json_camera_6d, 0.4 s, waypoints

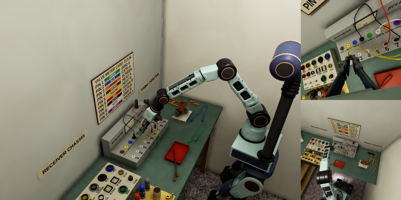R -50 184 1513, -42 72 55, 55 -27 79, 11. Base. Camera 1226, 0 -83 -56
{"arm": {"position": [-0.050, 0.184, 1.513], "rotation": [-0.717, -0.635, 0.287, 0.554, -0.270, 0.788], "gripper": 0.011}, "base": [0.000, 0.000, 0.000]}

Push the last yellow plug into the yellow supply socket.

{"arm": {"position": [-0.129, 0.215, 1.545], "rotation": [-0.656, -0.755, 0.020, 0.493, -0.408, 0.769], "gripper": 0.000}, "base": [0.000, 0.000, 0.000]}
